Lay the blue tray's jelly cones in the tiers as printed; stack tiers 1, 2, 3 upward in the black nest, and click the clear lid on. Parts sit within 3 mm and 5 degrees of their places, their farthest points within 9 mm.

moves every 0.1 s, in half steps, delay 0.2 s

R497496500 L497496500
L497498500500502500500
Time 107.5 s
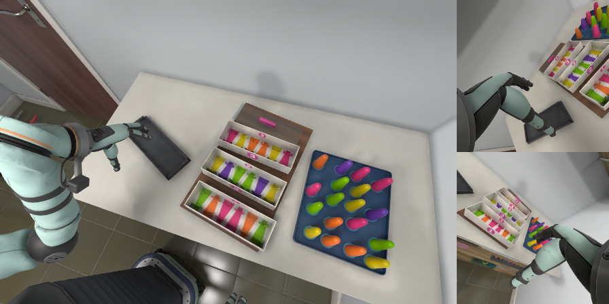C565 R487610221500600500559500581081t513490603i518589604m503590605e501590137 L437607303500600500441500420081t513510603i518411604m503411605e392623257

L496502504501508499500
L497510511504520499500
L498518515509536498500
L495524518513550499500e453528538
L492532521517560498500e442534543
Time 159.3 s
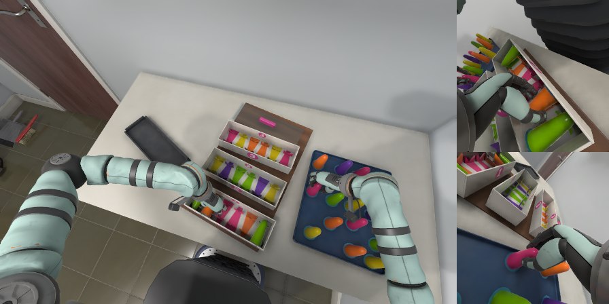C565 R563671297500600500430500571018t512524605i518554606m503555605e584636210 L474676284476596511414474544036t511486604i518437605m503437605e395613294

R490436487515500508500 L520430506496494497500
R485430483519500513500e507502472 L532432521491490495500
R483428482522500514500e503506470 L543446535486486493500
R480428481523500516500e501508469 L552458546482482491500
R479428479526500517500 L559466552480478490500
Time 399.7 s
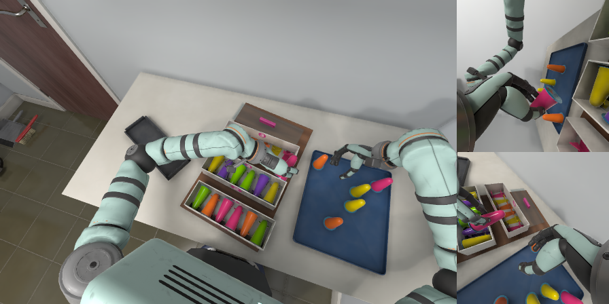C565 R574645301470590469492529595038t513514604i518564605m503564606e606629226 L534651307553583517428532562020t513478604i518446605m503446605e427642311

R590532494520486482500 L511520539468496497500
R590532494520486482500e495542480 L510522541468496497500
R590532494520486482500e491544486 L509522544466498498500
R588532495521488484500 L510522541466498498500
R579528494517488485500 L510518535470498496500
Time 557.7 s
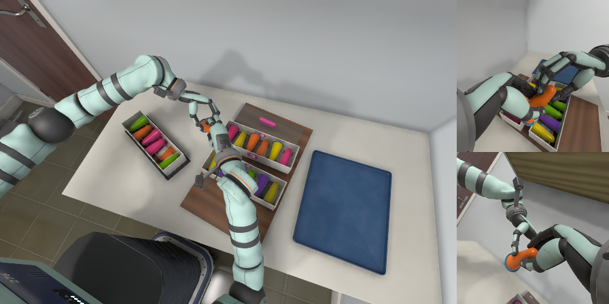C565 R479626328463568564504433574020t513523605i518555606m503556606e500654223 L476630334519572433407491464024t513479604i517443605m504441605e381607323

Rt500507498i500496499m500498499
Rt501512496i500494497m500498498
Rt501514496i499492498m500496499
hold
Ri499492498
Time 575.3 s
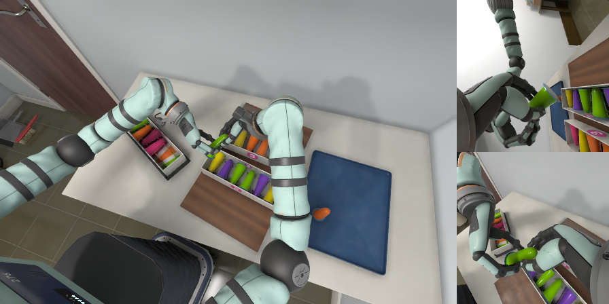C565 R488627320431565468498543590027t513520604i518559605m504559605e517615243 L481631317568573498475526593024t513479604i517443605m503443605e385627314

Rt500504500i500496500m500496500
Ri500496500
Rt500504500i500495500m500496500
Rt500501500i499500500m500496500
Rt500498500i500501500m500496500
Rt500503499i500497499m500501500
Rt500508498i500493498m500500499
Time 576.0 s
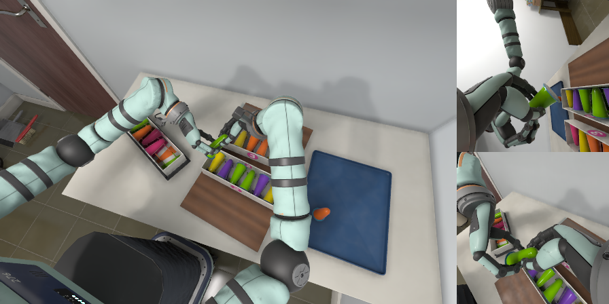C565 R488627320431565468498543590020t513523604i518556606m504555605e517615243 L481631317568573498475526593024t513479604i517443605m503443605e385627314

Rt500507499i500494499m500499499
Rt500507499m500497499
Ri499494499
R496498498t501507498m500497499
R496500498t501508498i499493498m500497499
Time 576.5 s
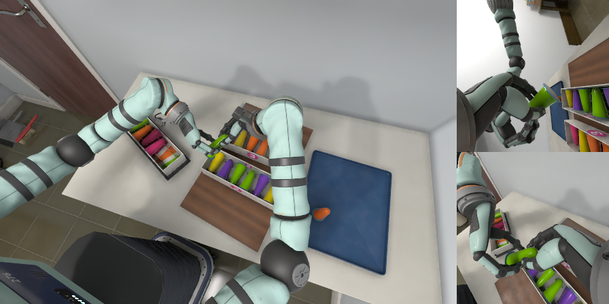C565 R488627320431565468498543590018t513524604i518555605m503555605e517615243 L481631317568573498475526593024t513479604i517443605m503443605e385627314

hold
hold
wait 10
R496496498 L496494498t500494499i500503500m500501500
Lt499500500i500501500m500501500
R496496498 Lt500501500i500499500m500499500
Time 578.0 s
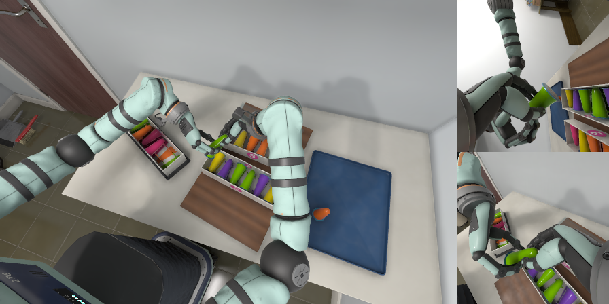C565 R488627320431565468498543590018t513524604i517554605m503554605e517615243 L481631317568573498475526593024t513479604i518443605m503443605e385627314

Lt500502500i500498500m500498500
L499496498t500502500i500498500m500497500
Lt500503500i500497500m500497500
Lt500504500i500496500m500495500
L494496499i500496500
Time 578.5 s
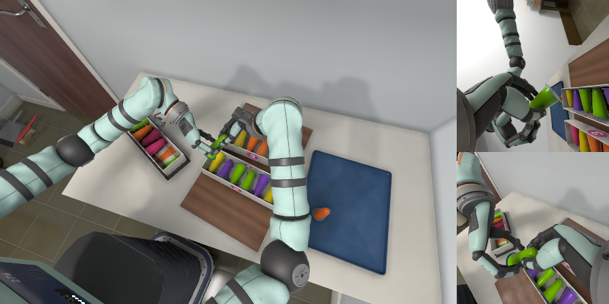C565 R488627320431565468498543590018t513524604i517554605m503554605e517615243 L481631317568573498475526593029t513482604i518440605m503440605e385627314

L492492498i500497500
L489488498m500498500
L480478499t500501500
L469470501
L469470501
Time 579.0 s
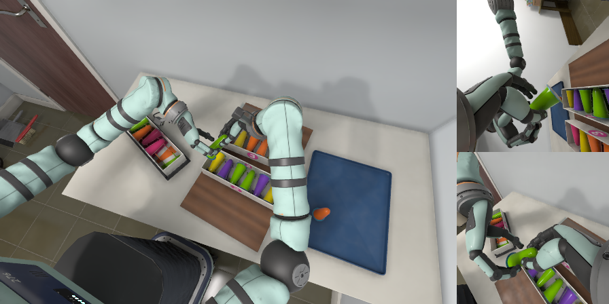C565 R488627320431565468498543590018t513524604i517554605m503554605e517615243 L480629317568573498475526593037t513485604i518436605m503436605e383626315

L477476498
L484486498
R499496498 L492492498
hold
hold
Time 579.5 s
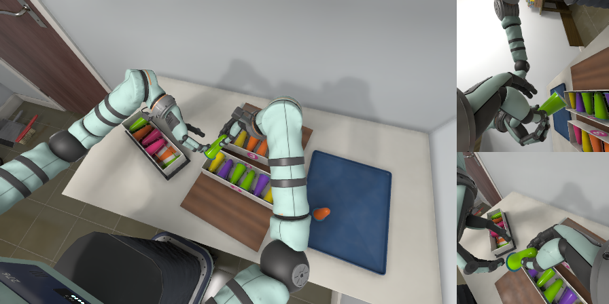C565 R488627320431565468498543590018t513524604i517554605m503554605e517615243 L474624317568573498475526593038t513486604i518436605m503435605e379626317

hold
R496492498 L494504490501498502500t500498500i500501500
R496486498 L488514481503496501500t500494500i500504500m500502500
R497480499 L477530467506494501500t500499500i500501500m501500500
R496480500498500501500 L469544451508492505500t500495500i500503500m500502500
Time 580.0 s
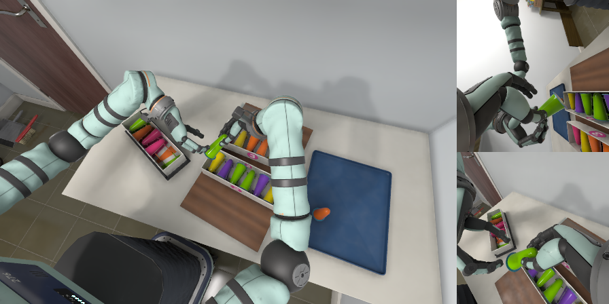C565 R488626320431565468498543590018t513524604i517554605m503554605e518614243 L473625316568573500473525593035t513484604i518437605m503435605e377628317

R493496504496500505500 L461556439509490506500t500502500i500499500
R493516507494500506500 L457564433510488508500
R492534510493500507500 L456568428512486507500
R490546511494500509500 L458568432512486507500
R491552513494498509500 L471556452510490508500e472540468
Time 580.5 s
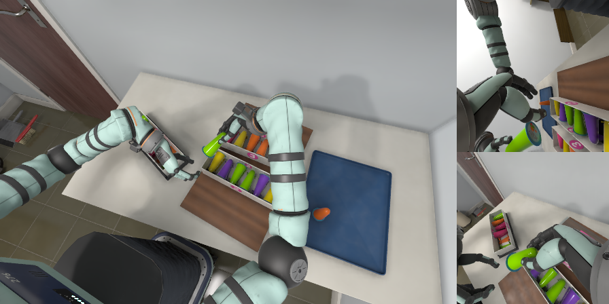C565 R487628322428560465496547588018t513524604i517554605m503554605e516614246 L463642300563576515461514591034t512484604i518437605m503437605e364642312

R490552514492498510500 L488540474507492507500
R490548511493500507500 L507522503505494504500
R492542510494500506500 L522506526
R494528506496500505500 L522494531501500502500
R497514502 L517490522
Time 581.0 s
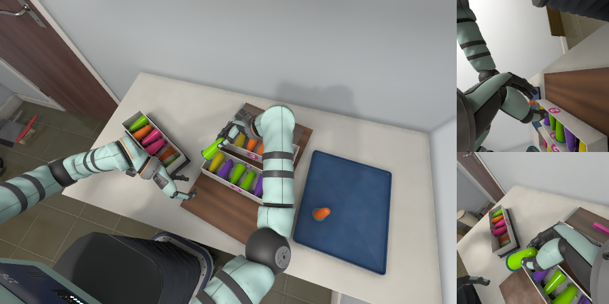C565 R485642325424551461491552585018t513524604i517554605m503554605e510619250 L462652296558578524454507589034t512484604i518437605m503437605e362648307

R497504499 L508492512
R496498498500500500500 L502494503
hold
hold
hold
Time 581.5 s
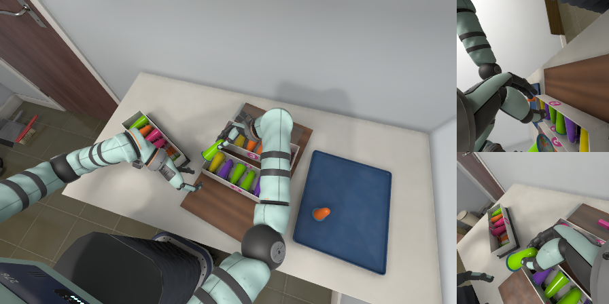C565 R484644326423550460490553585018t513524604i517554605m503554605e508620251 L465651300558578524455506589034t512484604i518437605m503437605e365645309

R495496492498502497500 L501494502502498499500t500502500i500498500m500498500
R491496482497502492500 L502486506501494497500
R483494466495502484500 L505476511500492496500
R475492454491504479500 L511470517500490496500
R474494452490506478500 L519474521500488496500
R478494459491504479500e518498479 L521486522502488496500
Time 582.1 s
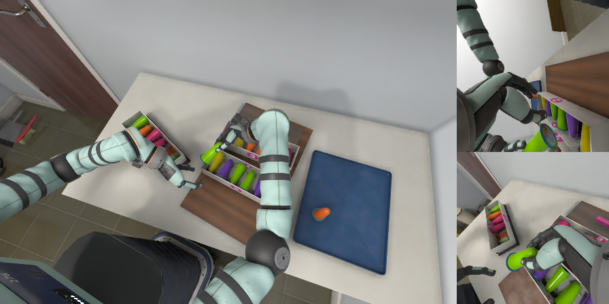C565 R482644321427555460497556583018t513524604i517554605m503554605e513621245 L466648302558577527451507587038t512486604i518435605m503435605e366644310

R486496471493502485500 L517498520502492496500
R491496482497502492500 L514504515501496497500
R493496493498500497500 L510504508
R495496496 L506502501
hold
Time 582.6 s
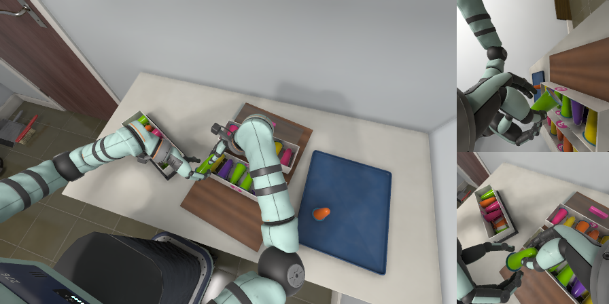C565 R478644313434563459508560580018t513524604i517554605m503554605e517621240 L471647308558575531445508583038t512486604i518435605m503435605e369643309

hold
hold
L497498499t500495500i500505500m500505500
L498500501
Lt500495500i500505500m500505500
Lt500496500i500505500m500505500
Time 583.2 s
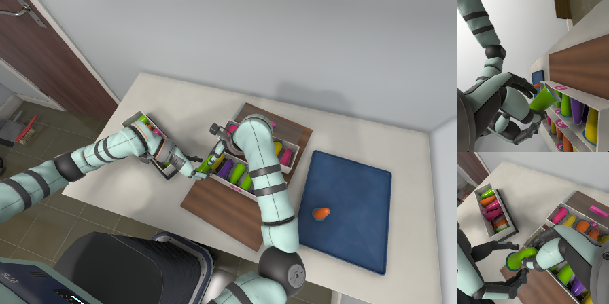C565 R478644313434562458507561579018t513524604i517554605m503554605e517620240 L472647308558575531445508583034t512484604i518438605m503438605e369644309

Lt500497500i500505500m500505500
Lt500497500
Rt501506499i500495499 Lt500498500i500501500m501500500
Rt500502500i500498500m500499500 Lt501493499i500504499m500501500
R499494498t500499500i500501500m500501500 L497494499t501489497i500507498m500502499
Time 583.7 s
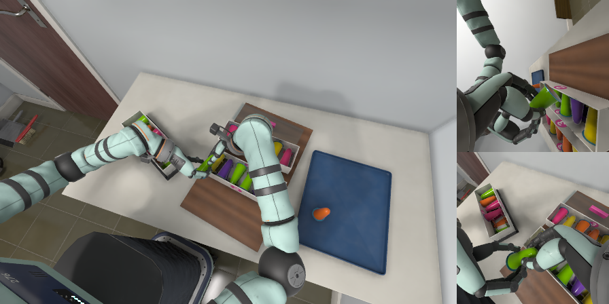C565 R478644313434562458507560579018t513524604i517554605m503554605e517620240 L472648308558575531445508583025t512480604i518443606m503443605e369644309

Rt500499500i500501500m500502500 Lt501489497
Rt500498500i500502500m500502500 Lt501488497i499509498m500505498
Rt500498500i500503500m500503500
Rt500495500i500506500m500506500
R501494502t500493500i500508500m500507500
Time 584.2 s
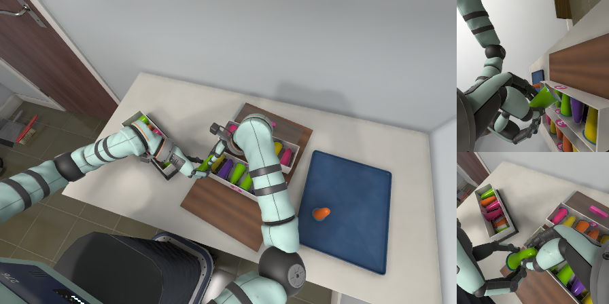C565 R478644313434562458507561579022t513522605i518557606m503556605e517620241 L472647308558575531445508583022t513478604i518443605m503444605e369643309

R508488505
R516482506502500499500t500496500m500504501 L494498499498498501500
R525478505504500495500 L491500501496500500500
R533480496507500488500m500501500 L481502507489502502500e489506498
R537486483511498484500 L469506515481502503500
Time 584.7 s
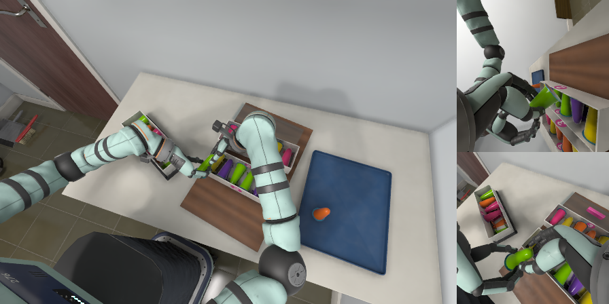C565 R481642314434563459508560580037t513515605i518565606m503564605e517618241 L472648308557576531444509582022t513478604i517444605m503444605e369644309

R537494469515498479500 L459512522474502505500
R538500459517498475500 L451514527468502506500
R537504455518498472500 L447516529467502507500
R537506455519496471500e520514442 L446518530467502507500
R538506452519496471500e516518440 L446518530464504507500
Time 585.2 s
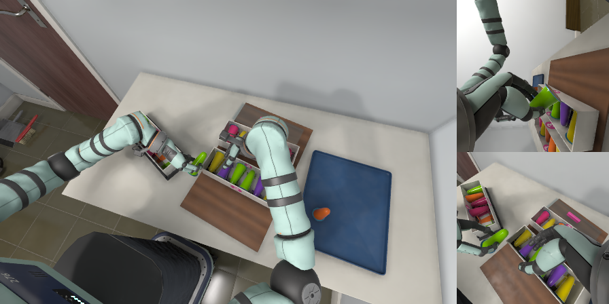C565 R492641307449579468517547587038t513514605i518565606m503564605e524617229 L462651314555583512445525580022t513478604i517444605m503444605e360645311

R538506452518498472500 L446518527464504507500
R538508452518498472500 L447518529465502508500
R538508452519498471500 L446518530465502508500
R536508453519496471500 L446518530465504508500
R536508453518496472500e499516432 L447518529467504507500
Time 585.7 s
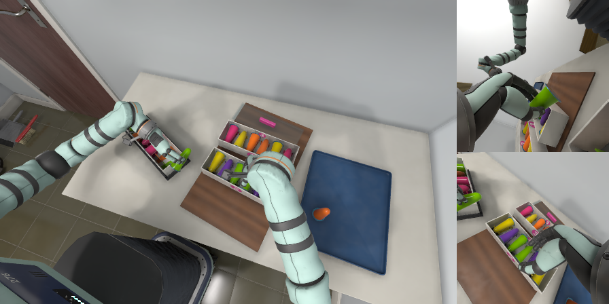C565 R504644295474595483525523594038t513514605i518565606m503564605e528621210 L447657321549585481444547569022t513478604i517444605m503444605e352644312

R532506458514498474500e495518437 L452516526468502506500
R527506464512500478500 L459514522474502505500
R519504474509500485500 L471510514482502505500
R511502484506498491500 L481506507491502504500
R505500492 L491500504497502502500
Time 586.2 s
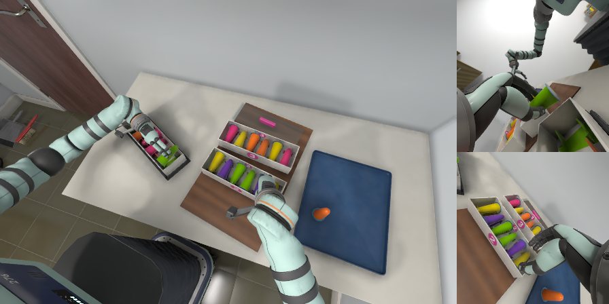C565 R514647285497600498526503596038t513514605i518565606m503565605e527624193 L434662328544579456443562554022t513478604i517444605m503444605e350642313

R501498497501500497500 L497498499498500501500
hold
hold
hold
L497504499498502501500
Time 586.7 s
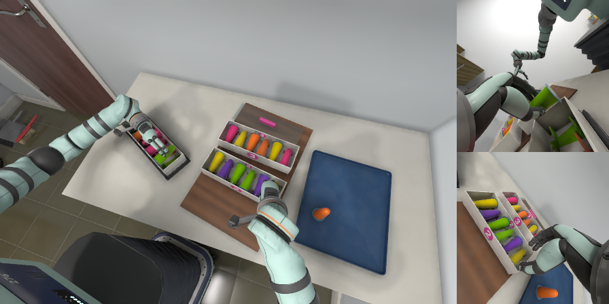C565 R516647283500600500525500597038t513514605i518565606m503565605e527624191 L433663328542578453442563552022t513478604i517444605m503444605e350642314

L497514499497504502500
L499530498496504505500
L500546500496504505500e536514489
L500550500e541516486
L499546498498502501500e535510487
